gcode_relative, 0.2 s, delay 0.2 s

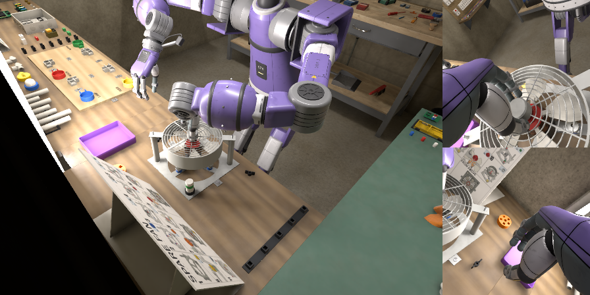R 436 -167 192, 1 0 -100, 96 29 1, 33, tips 15 23 124, 24 70 125, 6 71 126, -10 40 66. L 423 43 143, 0 0 -100, 65 76 0, 39, tips 15 -20 125, 23 -74 126, 6 -74 125, -10 -41 66. Base. Camera 841 566 727, -52 -49 -70, -72 70 4

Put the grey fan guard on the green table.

T1 G91 G1 X0.0 Y0.0 Z0.0 A0.0 B0.0 C0.0 S32.9
T2 G91 G1 X0.0 Y0.0 Z0.0 A0.0 B0.0 C0.0 S28.6
T2 M100 (thumb) 0.1 -3.7 0.0
T2 M100 (index) 0.0 4.3 0.0
T2 M100 (middle) 0.0 3.5 0.0
